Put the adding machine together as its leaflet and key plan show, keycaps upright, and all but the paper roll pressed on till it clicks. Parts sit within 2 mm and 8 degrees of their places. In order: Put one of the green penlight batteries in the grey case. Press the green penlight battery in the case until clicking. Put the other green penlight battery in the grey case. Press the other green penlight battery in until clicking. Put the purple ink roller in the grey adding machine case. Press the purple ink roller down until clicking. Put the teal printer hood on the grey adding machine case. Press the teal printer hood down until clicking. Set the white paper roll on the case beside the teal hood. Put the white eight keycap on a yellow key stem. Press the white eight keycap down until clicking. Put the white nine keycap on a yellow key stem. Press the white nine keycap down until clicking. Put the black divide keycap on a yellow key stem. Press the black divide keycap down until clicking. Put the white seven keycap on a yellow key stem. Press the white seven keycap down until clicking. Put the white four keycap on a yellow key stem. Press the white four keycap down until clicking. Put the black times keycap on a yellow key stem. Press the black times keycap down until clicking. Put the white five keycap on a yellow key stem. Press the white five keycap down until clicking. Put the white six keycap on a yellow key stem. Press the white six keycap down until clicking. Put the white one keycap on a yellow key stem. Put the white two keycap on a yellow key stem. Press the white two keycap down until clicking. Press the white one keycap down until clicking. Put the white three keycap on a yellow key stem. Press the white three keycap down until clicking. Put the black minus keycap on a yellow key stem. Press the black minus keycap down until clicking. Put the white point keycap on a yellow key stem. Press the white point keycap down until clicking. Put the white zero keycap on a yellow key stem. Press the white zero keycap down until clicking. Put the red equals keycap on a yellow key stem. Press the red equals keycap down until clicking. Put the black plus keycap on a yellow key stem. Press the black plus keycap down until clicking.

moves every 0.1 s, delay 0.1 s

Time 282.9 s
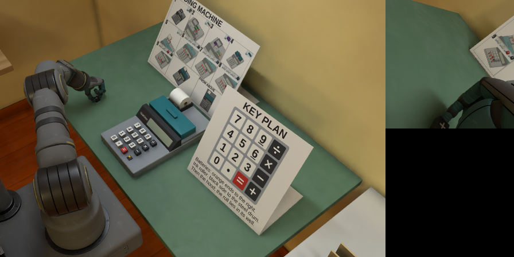C549 R419772528500600500569500573006t513525604i513550605m505537558e416682442

R510478493500490500500
R520466483500477500500
R532461469500464500500m500500498
R540463454500456500500
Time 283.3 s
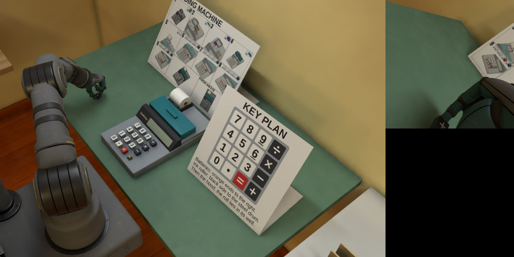C549 R422765526500600500559500581006t513525604i514551605m505537555e417672439

R542472442500454500500
R540480434499455500500m500501498
R537488429499459501500
R534495427499463501500
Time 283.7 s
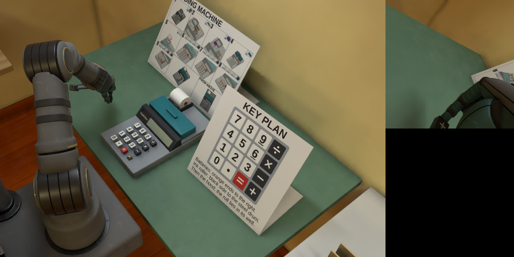C549 R436754507501600501509499600006t513525604i514551605m506537554e429649428

R531501425499467501500e526481476
R528505425499471501500
R525509427499473501500
R523513431499475501500
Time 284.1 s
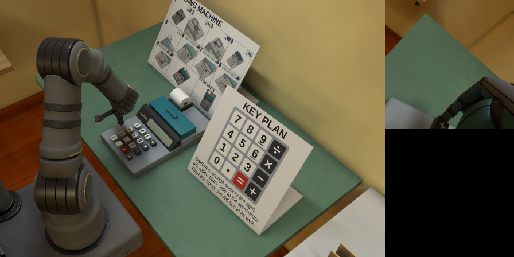C549 R447753481500600501466499594007t513525604i514551605m506538552e440640419

R519514443499479500500
R514513460499484500500
R509509477499489500500
R505505489
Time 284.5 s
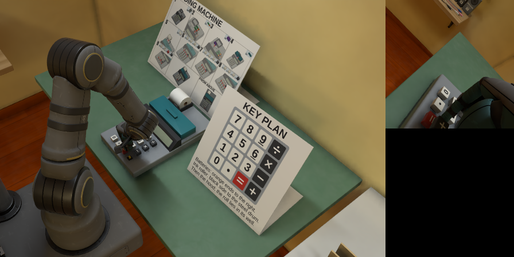C549 R454757460500600501443499582007t513525604i514551605m506538552e446640417

hold
hold
R501500500
hold
hold
